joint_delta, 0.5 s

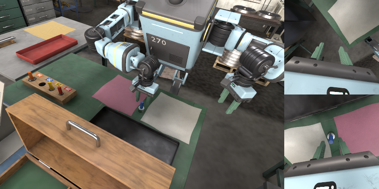R joints 107 7 -87 93 77 -93 86, 447 41 68, 0 -1 -100, -1 -100 1, 42. L joints 118 79 -77 124 96 -99 -6, 398 378 197, 1 -1 -100, -79 -62 0, 50. Torso joints 358. Base. Camera 971 252 634, -68 -28 -68, -47 87 11

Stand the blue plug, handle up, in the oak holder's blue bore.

R484500489493483514496500 B500500500
